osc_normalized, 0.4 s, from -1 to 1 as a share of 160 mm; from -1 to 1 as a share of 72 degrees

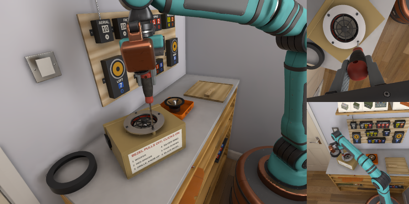R 605 431 1139, 0 0 -100, -92 -38 0, 30. Camera 377 824 1301, 43 -78 -46, -90 -43 -10

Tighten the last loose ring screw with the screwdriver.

[-0.012, 0.000, -0.001, -0.009, 0.002, -0.660, 0.62]
